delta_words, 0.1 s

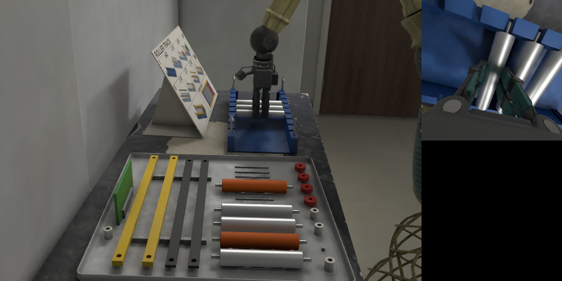R 164 521 1387, 0 100 0, 6 0 100, 31. Base. Camera 1335, 0 41 91, 100 -1 0

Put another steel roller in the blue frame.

R up 1 open 10 B500500500
